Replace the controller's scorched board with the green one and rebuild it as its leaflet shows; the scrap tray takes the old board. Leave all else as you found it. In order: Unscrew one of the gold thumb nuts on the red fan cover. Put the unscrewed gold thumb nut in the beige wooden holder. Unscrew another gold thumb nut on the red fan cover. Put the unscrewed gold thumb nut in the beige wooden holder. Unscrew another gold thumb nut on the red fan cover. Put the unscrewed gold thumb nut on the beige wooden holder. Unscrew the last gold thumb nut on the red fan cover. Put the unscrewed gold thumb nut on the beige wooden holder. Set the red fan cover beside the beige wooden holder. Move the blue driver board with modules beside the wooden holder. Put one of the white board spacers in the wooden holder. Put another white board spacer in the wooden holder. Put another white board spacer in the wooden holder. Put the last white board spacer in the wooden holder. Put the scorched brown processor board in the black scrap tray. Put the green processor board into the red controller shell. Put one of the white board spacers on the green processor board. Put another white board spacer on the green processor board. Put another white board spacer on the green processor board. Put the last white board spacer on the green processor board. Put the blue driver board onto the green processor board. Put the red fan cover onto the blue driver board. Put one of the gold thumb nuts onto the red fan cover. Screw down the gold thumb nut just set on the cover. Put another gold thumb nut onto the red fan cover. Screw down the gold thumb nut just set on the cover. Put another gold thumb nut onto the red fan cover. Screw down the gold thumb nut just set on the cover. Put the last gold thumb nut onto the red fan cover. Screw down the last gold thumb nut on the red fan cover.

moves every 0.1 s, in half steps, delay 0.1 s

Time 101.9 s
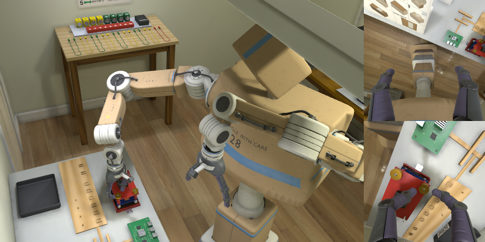C538 R451791499500600500439500421032t500476646i500524647e455693544 L530713440500600500425500566126t500575646i500426647e578634413

R503512500
hold
hold
Rt500504500i500495500
hold
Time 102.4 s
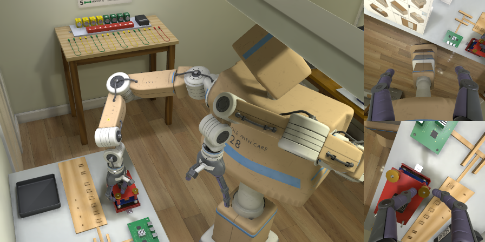C538 R451793498500600499439500421032t500476646i500524647e455694544 L530713440500600500425500566126t500575646i500426647e578634413

Ri500495500
Rt500504501i500495500
Ri500495500
Rt500499500i500495500
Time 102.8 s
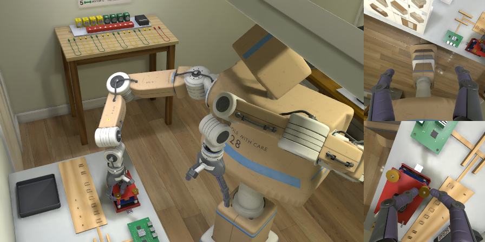C538 R451793499500600499439500421021t500480647i500518647e455694544 L530713440500600500425500566126t500575646i500426647e578634413

Rt500503498i500495498
Rt500507497i500490496
Rt500512496i500485494
Ri500485494
R503496500500492500500t500511496i500484494
R503496500500454500500
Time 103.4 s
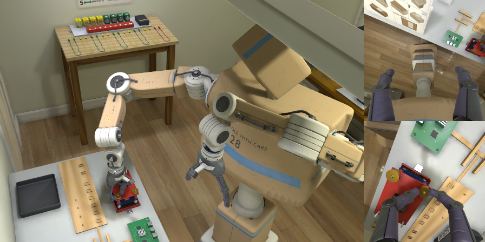C538 R451793499500600499441500420019t500481646i500517646e455694544 L530713440500600500425500566126t500575646i500426647e578634413

R503496500500414500500
R503496500500396500500
R503496500500392500500
R502496499500390500500e496490490
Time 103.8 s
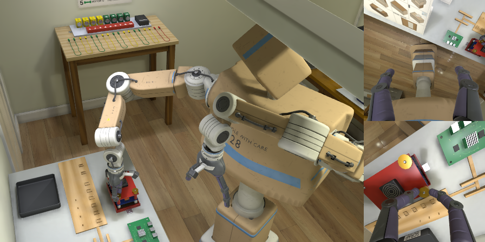C538 R451793499501600500508500400019t500481646i500517646e455693543 L530713440500600500425500566126t500575646i500426647e578634413

R502496499500390500500
R502494499498392501500
R502496499498392501500
R502496499498392501500e496488490
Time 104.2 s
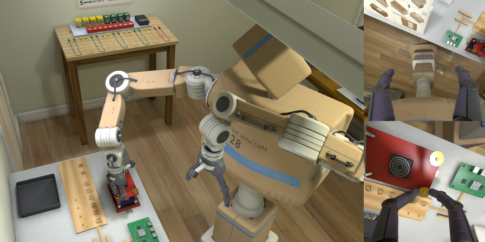C538 R451793499501600500579499439019t500481646i500517646e454691542 L530713440500600500425500566126t500575646i500426647e578634413

R503494497500392500500
R503494497501390502500
R503496497498390501500
R503496497498390501500
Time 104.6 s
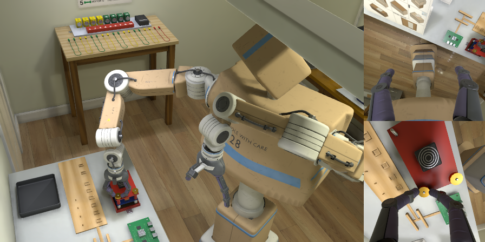C538 R451793499500600500599500517019t500481646i500517646e454689541 L530713440500600500425500566126t500575646i500426647e578634413

R503494497500390500500e497486487
R505494496500392500500
R505496496500392500500
R506496498500390500500
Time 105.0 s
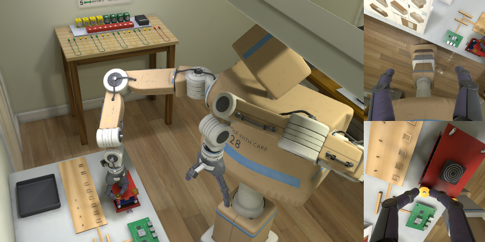C538 R451793499500600501554499584019t500482645i500517647e453686539 L530713440500600500425500566126t500575646i500426647e578634413

R506494498499392498500
R506494498499390498500
R506496498498392501500
R507496499498390501500e501504504
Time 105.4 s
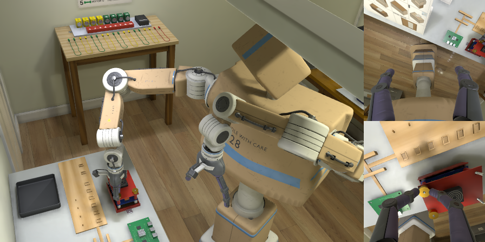C538 R451793499499600500475500597019t500482645i500517647e453685538 L530713440500600500425500566126t500575646i500426647e578634413

R507494499500392500500
R506496500502392499500
R506496500500400500500
R506494500499436498500
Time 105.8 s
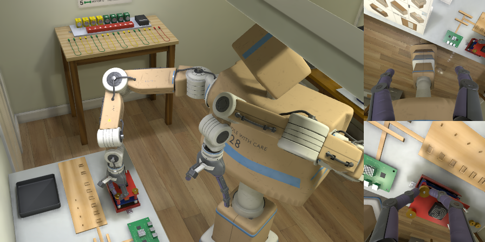C538 R451793499499600500414499550019t500482645i500518647e453684538 L530713440500600500425500566126t500575646i500426647e578634413

R506494500499476498500
R506496500
hold
Rt500507498i500487495
R506496500500504500500t500502499i500495498
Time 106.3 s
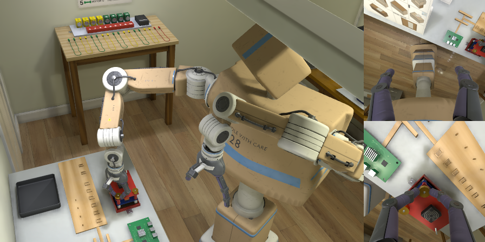C538 R451793499500600499409500540019t500482645i500518647e453684538 L530713440500600500425500566126t500575646i500426647e578634413

R506496500500516500500t500499500i500501500
R506496500502552499500t500497500i500503500
R506496500502590499500t500495500i500504500
R504496502500606500500t500496500
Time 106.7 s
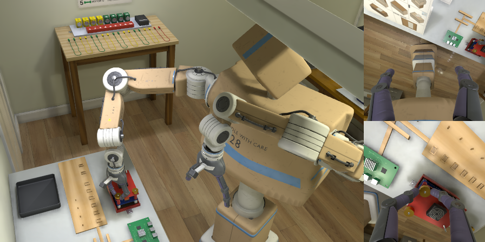C538 R451793498500600500430500572026t500479646i500522647e453685539 L530713440500600500425500566126t500575646i500426647e578634413

R503496503500608500500t500499500
R503498500501610502500i500501500
R503498500501610502500t500499500
R503496500500612500500
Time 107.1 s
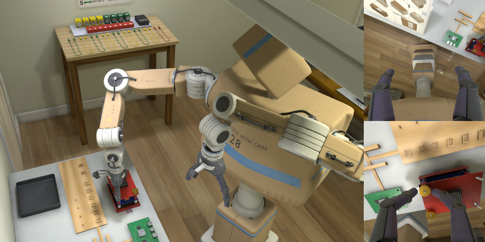C538 R451793499500600500505500600029t500478646i500523647e453688540 L530713440500600500425500566126t500575646i500426647e578634413

R503496500500610500500e501506504
R503496500500610500500
R503496500501610502500
R503498500501610502500
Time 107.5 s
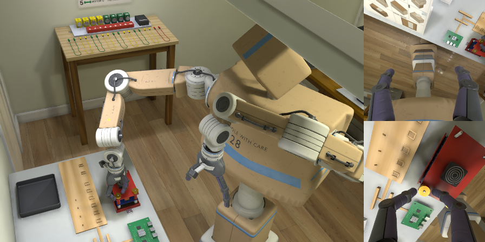C538 R451792499500600500578500562031t500476646i500523647e454690542 L530713440500600500425500566126t500575646i500426647e578634413

R503498500500608500500
R503496500500610500500e501504502
R503496500500612500500
R503496500500610500500
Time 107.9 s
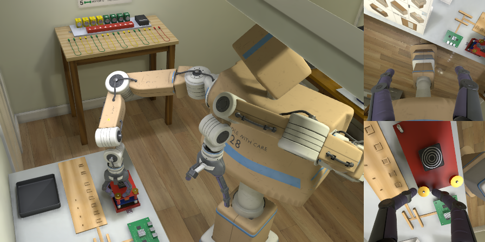C538 R451793499501600500599499485031t500476646i500523647e454692542 L530713440500600500425500566126t500575646i500426647e578634413

R503496500500610500500
R503496500500610500500
R503498500500612500500
R504498499501608502500e500502500
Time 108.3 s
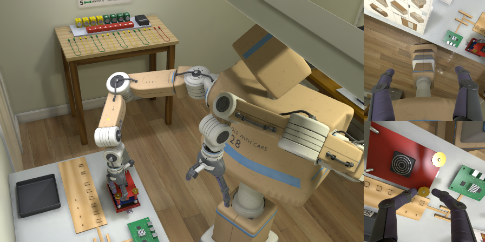C538 R451793499501600500555499417031t500476646i500523647e455694544 L530713440500600500425500566126t500575646i500426647e578634413

R504496499501610502500
R503496500500612500500
R503496500500612500500
R503496500500612500500
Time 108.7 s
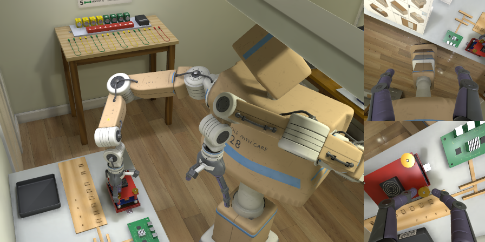C538 R451793499500600500474500403031t500476646i500523647e455695544 L530713440500600500425500566126t500575646i500426647e578634413

R503496500498608501500
R503496500498608501500
R503496500500604500500e502506499
R504498502500564500500
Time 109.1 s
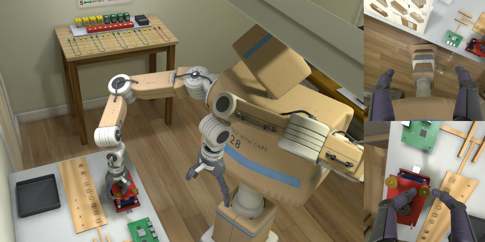C538 R451792499500600500412500452031t500476646i500523647e456697545 L530713440500600500425500566126t500575646i500426647e578634413

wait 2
R503496500500500500500
hold
Rt500504500i500494499
hold
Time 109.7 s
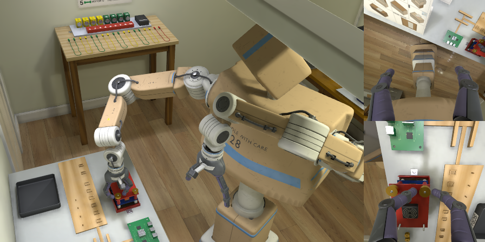C538 R451793499500600500408500461031t500476646i500523647e456697545 L530713440500600500425500566126t500575646i500426647e578634413

Ri500494500
Rt500504501i500499500
Rt500504501i500501500
Rt500504500i500500499
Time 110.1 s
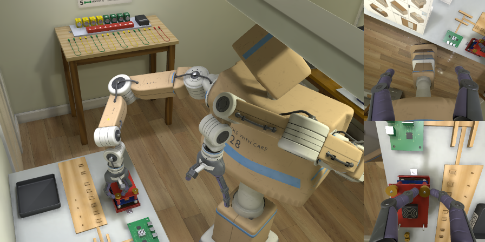C538 R451793499500600500408500461022t500481646i500520647e456697545 L530713440500600500425500566126t500575646i500426647e578634413

Rt500502499i500493498
Rt500505497i500486496
Rt500509495i500480493
Rt500510496
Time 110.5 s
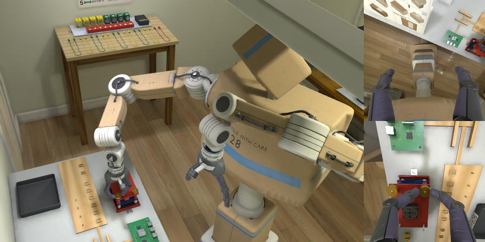C538 R451793499500600500408500461019t500482646i500518646e456697545 L530713440500600500425500566126t500575646i500426647e578634413

R504496499500492500500i500483494
R504496499500454500500
R503496500500412500500
R503496500500394500500
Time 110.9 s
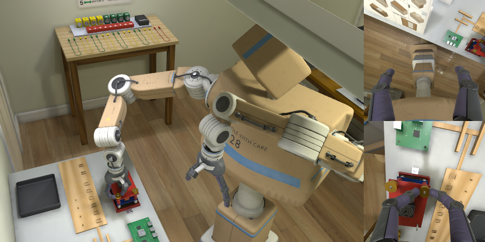C538 R451793499500600500427500432019t500482646i500518646e456697545 L530713440500600500425500566126t500575646i500426647e578634413

R503496500500390500500e496488495
R503496500500388500500
R503496500500388500500
R504496499500392500500
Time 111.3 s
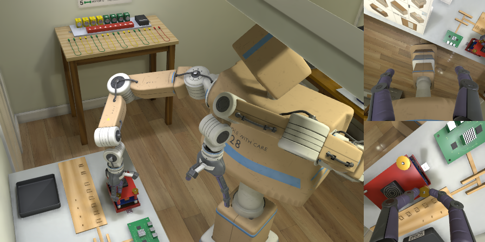C538 R451793499501600500502500400019t500482646i500517646e455695544 L530713440500600500425500566126t500575646i500426647e578634413

R504496499500392500500
R503496500500392500500e496488493
R502496499500388500500
R503496497498390501500
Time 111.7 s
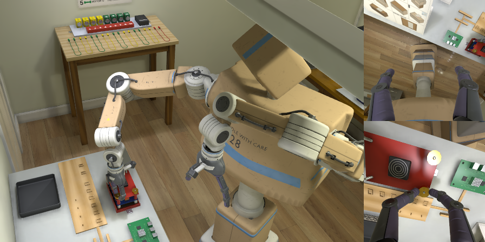C538 R451793499501600500575500434019t500481646i500517646e455693543 L530713440500600500425500566126t500575646i500426647e578634413

R503496497498392501500
R503496497500392500500i500486495
R503496497500390500500e496490490
R503496497500390500500
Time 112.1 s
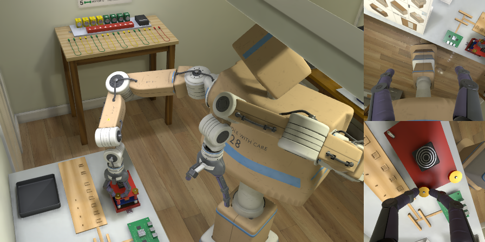C538 R451793499500600501599499511019t500481646i500517646e454691542 L530713440500600500425500566126t500575646i500426647e578634413

R503496497500390500500t500512496
R503496497498390501500
R503496497498388501500
R504496499500390500500e496486490
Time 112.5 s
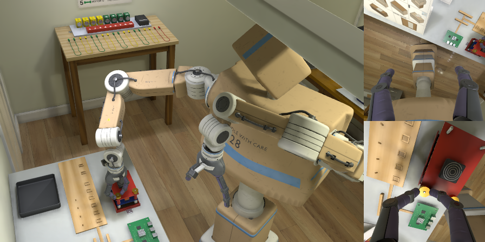C538 R451793499500600500559500581019t500482646i500518647e454690541 L530713440500600500425500566126t500575646i500426647e578634413

R506496498500390500500
R504496499500392500500
R504496499500392500500t500510496i500483494
R504498499500388500500
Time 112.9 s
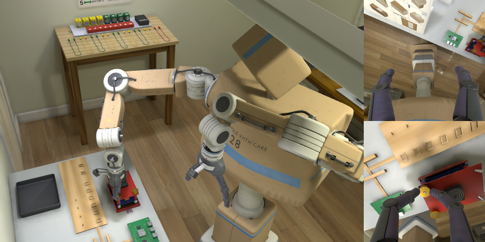C538 R451792499499600500479499598019t500483646i500518647e453687540 L530713440500600500425500566126t500575646i500426647e578634413

R504498499499390498500
R503496500499390498500e498490489
R503496500500398500500
R503496500500436500500
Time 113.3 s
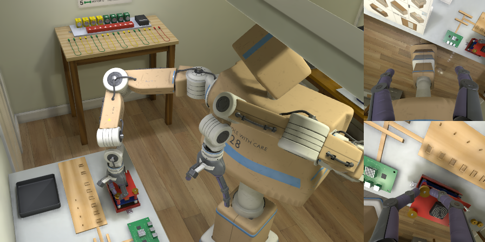C538 R451792498500600500415500552019t500483646i500518647e453685538 L530713440500600500425500566126t500575646i500426647e578634413

R503498500500478500500
hold
hold
R503496500500504500500t500507497i500487495
